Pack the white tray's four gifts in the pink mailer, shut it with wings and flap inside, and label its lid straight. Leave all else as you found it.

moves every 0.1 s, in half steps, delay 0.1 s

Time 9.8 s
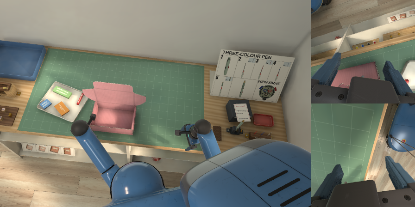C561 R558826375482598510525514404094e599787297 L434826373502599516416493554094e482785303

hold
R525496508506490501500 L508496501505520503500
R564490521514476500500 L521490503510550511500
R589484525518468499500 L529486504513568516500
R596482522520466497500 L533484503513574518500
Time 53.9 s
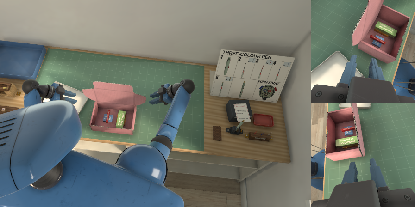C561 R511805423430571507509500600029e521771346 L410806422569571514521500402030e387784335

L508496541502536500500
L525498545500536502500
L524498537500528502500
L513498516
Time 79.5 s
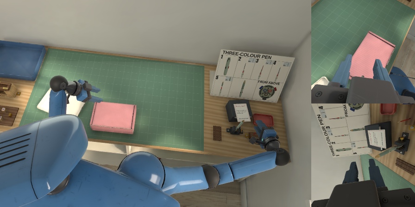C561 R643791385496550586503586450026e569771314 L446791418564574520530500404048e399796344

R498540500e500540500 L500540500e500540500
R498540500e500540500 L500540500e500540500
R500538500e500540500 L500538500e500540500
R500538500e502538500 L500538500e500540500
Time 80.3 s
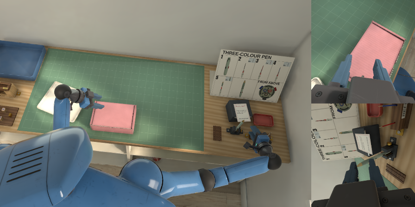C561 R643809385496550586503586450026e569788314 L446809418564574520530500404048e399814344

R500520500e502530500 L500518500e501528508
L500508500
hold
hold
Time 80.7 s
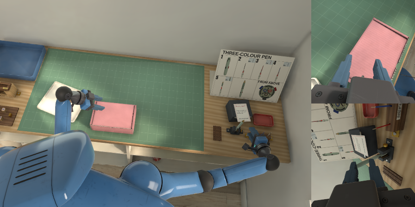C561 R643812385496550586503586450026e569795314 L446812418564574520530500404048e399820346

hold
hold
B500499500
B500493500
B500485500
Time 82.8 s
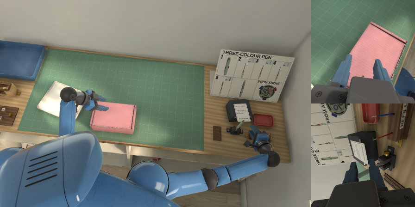C561 R647818392495550586502586450028e574794317 L451812417564574520530500404048e404820345

R491536550500498500500
R493530546
R494522543
R496514539
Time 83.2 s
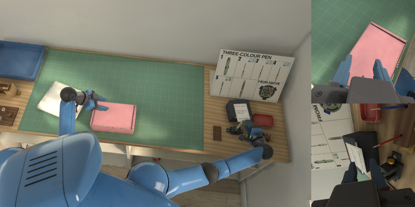C561 R646826403494550586503587450030e575791323 L451812417564574520530500404048e404820345

R497504533
R499500518
hold
hold
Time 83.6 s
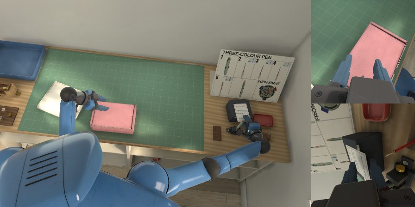C561 R645828410494550586503586450030e576787327 L451812417564574520530500404048e404820345

hold
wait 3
R502498498
hold
hold
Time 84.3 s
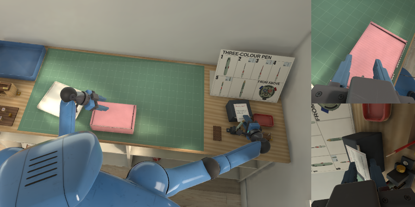C561 R645828410495550586503586450030e576787327 L451812417564574520530500404048e404820345

R500500500
hold
R500500500500500500470
hold
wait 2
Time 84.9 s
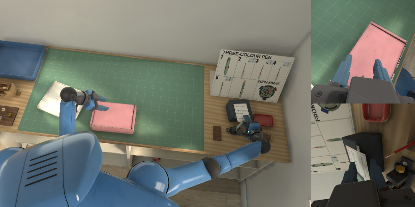C561 R645828410495550586503586450028e576786327 L451812417564574520530500404048e404820345

hold
hold
R499502496498500500500
R499480494
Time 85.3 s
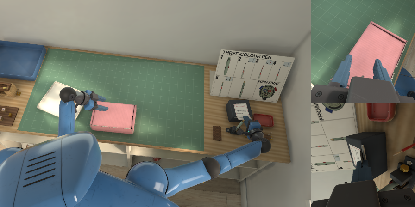C561 R645826410495549587504587451001e576786327 L451812417564574520530500404048e404820345

R499454492
R499434490
R497432492
R497438496
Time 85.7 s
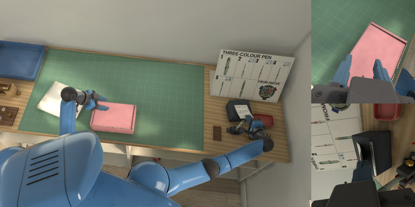C561 R646817409495550587503587450000e575789326 L452812417564574520529500404048e404820345

R496440499
R486438500
R462448502
R428470503500502500500
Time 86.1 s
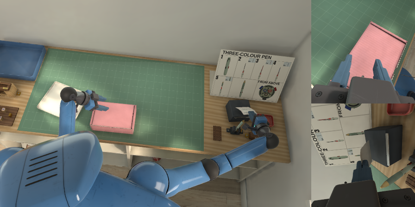C561 R644804408495550586503586450000e575789326 L451812417564574520530500404048e404820345

R404488506
R396496507502502500500
R394498508
R396500507502500502500
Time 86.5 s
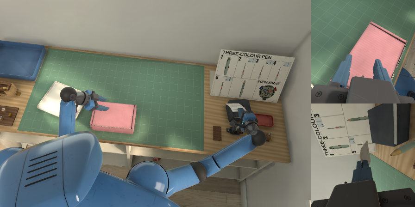C561 R625799409497550586503586450000e562803325 L451812417564574520530500404048e404820345

R396502507
R396502507500502500500
R394502510500502500500
R396502509
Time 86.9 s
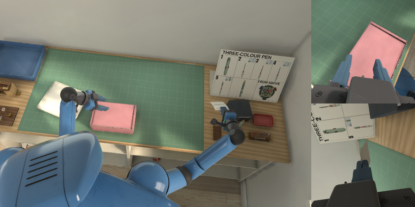C561 R602800411498550587502587450000e547814323 L451812417564574520530500404048e404820345

R396504507502500502500
R396504507502502502500
R396504507
R396504507500502500500
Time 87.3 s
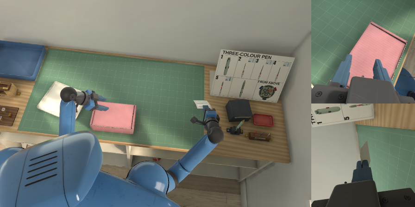C561 R579800412499549587501587451000e533821320 L451812417564574520530500404048e404820345

R396504505 L492500501
R398504505502500500500 L480498501
R397504503502502500500 L472498502500498500500
R397504501 L470498502
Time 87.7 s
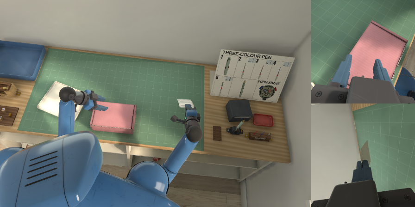C561 R557801414501549587500587451000e520826315 L449812418564574520530500404048e404820345

R395504499 L476500502
R396504497500502502500
R398504495 L498500500
R398506493502500500500
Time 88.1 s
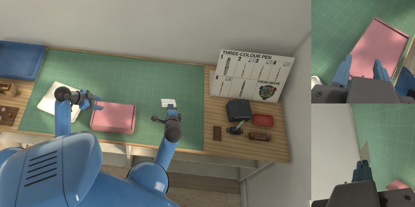C561 R534802414503548587499587452000e510828308 L444812418564574521530500405048e402820345

R398506491502500500500
R397508489500502500500
R397506487
R397506487
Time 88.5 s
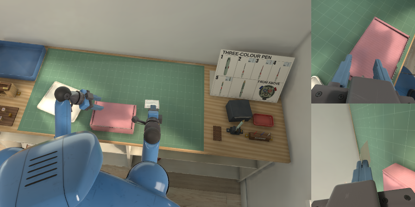C561 R511804411504548588498588452000e506829300 L445812418564574521530500405048e402820345

R399508485500502502500
R399510485
R397508485502502500500
R397506487
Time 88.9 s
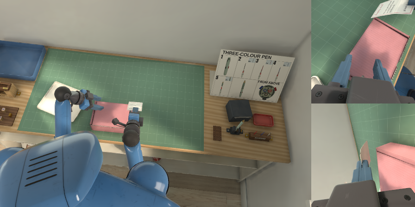C561 R489806408505548588497588452000e505829299 L445812418564574521530500405048e402820345

R397508487500500500500
R399508487
R421506487500500500500
R463502493
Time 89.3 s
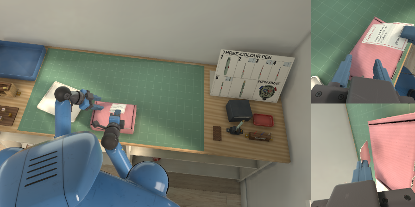C561 R466807405507547588497588453000e500828303 L445812418564574521530500405048e402820345

hold
hold
hold
hold
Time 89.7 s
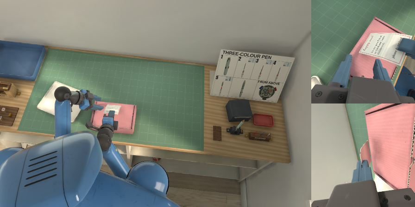C561 R461808404507547588497588453000e499828304 L445812418564574521530500405048e402820345

hold
R500498502
hold
hold
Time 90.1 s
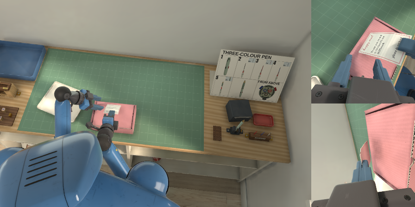C561 R461807404507547588497588453000e499828304 L444812418564574521530500405048e402820345

hold
R499522496 L524508498500500500482
R501542492500502502500 L546518495
R502548490 L556520494
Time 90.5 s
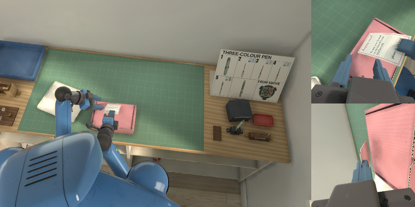C561 R461809404507547588497588453000e499828303 L446813418564574521530500405048e403820345

R499544490 L558518494500500498500
R499536492 L554520496
R497528494 L548524497
R499526494 L530530498
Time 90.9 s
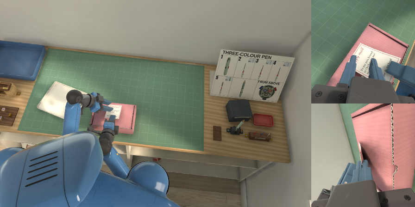C561 R462819402507547588496588453000e504829298 L459817417564574520530500405030e407821342

R499520494 L512534498
R499512496 L502530500
R500504498 L500520500
L500512498
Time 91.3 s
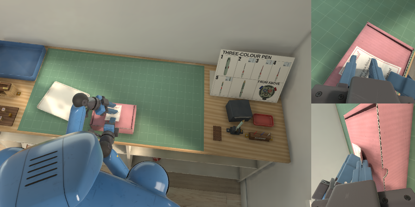C561 R461823401507547588496588453000e506829296 L463824417564574520530500405030e407822339

hold
hold
hold
R500496500500500500514
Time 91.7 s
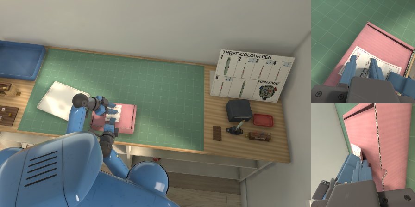C561 R461824401507547588496588453000e506829296 L463824417565573521531500405030e407822338

hold
hold
hold
hold
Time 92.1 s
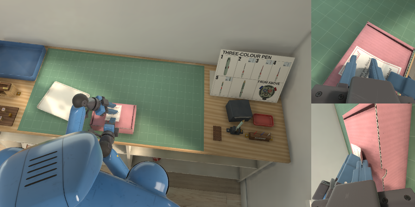C561 R461824401507548587496588452000e506829296 L463824417565573521531500405030e407822338

hold
R500492484502494500500
R498480460502488500500
R522472458506486501500 L499496494
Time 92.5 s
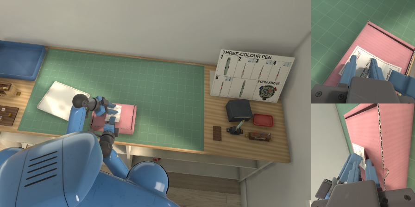C561 R461822400506547588497588453014e507829295 L463825417564574521530500405030e407822338

R566470480514490500500 L500480486
R597470498520494499500 L500472472
R606470503522496501500 L497482454
R581474500518498501500 L496498448
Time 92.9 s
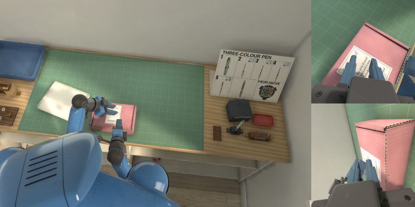C561 R473816395499538592500592462014e516827282 L463822413564574521531500405030e407823337

R538486498 L495512454
L496520470
L498524488
L500520500
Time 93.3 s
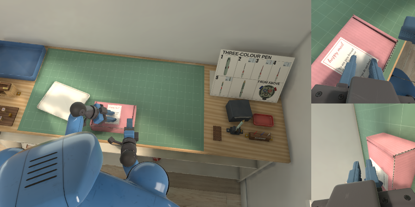C561 R484813395497531595500595469014e517825272 L462824404564574521531500405030e405826329

hold
hold
hold
hold
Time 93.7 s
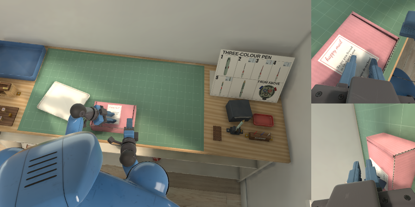C561 R484813395497531595500595469014e517825272 L462825404564574521530501405030e405826327

R500500502500500500540 L494480501498500500530
R500500500500500500540 L482456505
R500500500500500500540 L460452518
R500500500500500500539 L440466531
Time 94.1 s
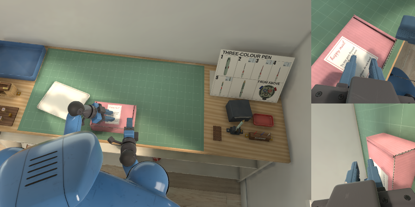C561 R484813395498531595500595469028e517825272 L459820405564574520530500405031e405825330

L429476539
L425484541
L422486544
L427488541
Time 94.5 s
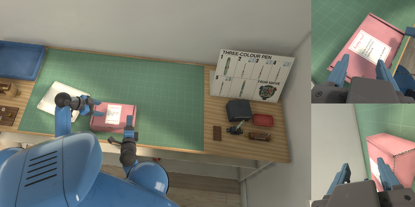C561 R484813395497531595500595469060e517825272 L443815413564574520530500405060e402823339

L455492525
hold
hold
L502500500
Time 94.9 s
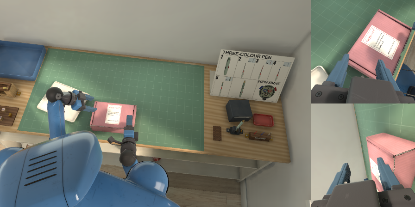C561 R484813395498531595500595469060e517825272 L435813417564574520530500405060e398821344

R500498500
R498490500e500490500 L500490500e500490500
R498474500e500476500 L500474500e500474500
R500460500e500462500 L500460500e500462502
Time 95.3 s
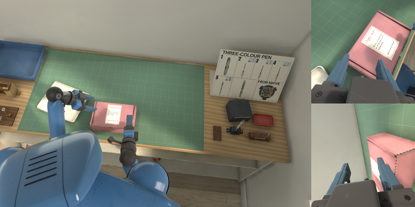C561 R484811395498531595500595469060e517825273 L435812417564574520530500405060e398820344

R502450498e498460502 L500450500e501456504
R502450498e498460502 L500450500e501456506
R500456500e498460502 L500456500e500458502
R500458500e498460502 L500458500e500458500
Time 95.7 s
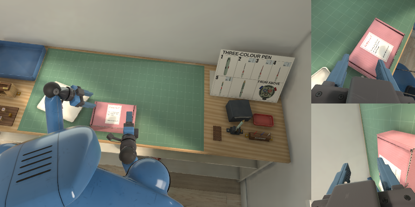C561 R484801395497531595500595469060e516816273 L435801418564574520530500405060e398811345

R500460500e500460500 L500460498e500460500
R500468500e501460496 L500468498e501462496
R500482500e503466493 L500482500e501472492
hold
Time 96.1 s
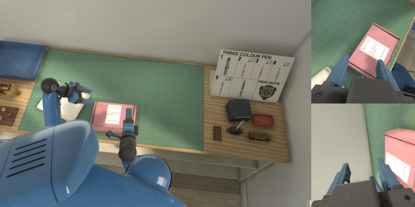C561 R484793395497531595500595469060e516807273 L435794417564574520530500405060e398802344

L500500500
hold
hold
hold
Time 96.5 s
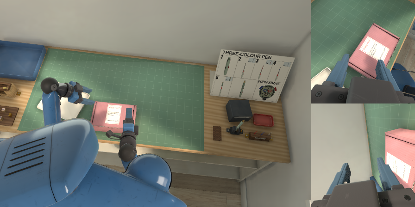C561 R484793395498531595500595469060e517805272 L435794418564574520530500405060e398801344

hold
hold
hold
hold
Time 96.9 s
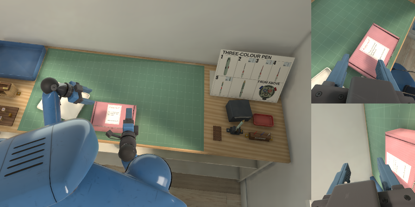C561 R484793395498531595500595469060e517805273 L435793417564574520530500405060e398801344

hold
hold
hold
hold
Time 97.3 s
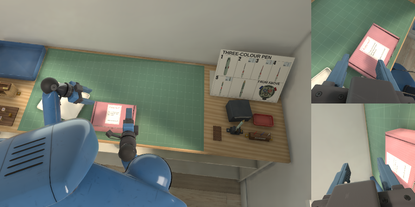C561 R484793395497531595500595469060e517805273 L435794417564574520530500405060e398801344

done
